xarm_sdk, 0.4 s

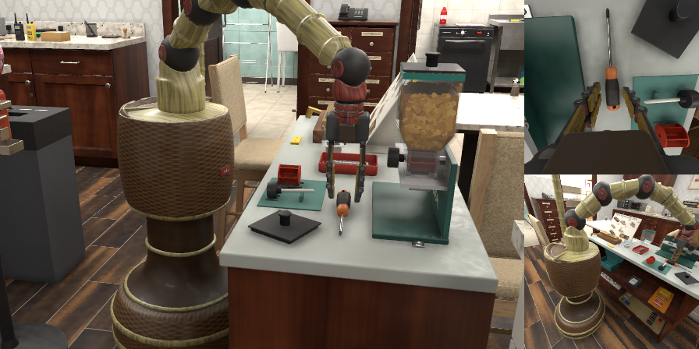R 734 -329 809, 1 0 -100, -95 -30 -1, 45. Base. Camera 1109 -1416 1241, -45 83 -33, 88 48 0
arm.set_servo_cartesian([734.0, -329.1, 808.9, -179.6, 0.1, -72.7])
arm.set_gripper_position(293)
base.move(0.0, 0.0, 0.0)

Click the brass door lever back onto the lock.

arm.set_servo_cartesian([719.2, -319.6, 894.3, -179.0, -0.8, -69.2])
arm.set_gripper_position(332)
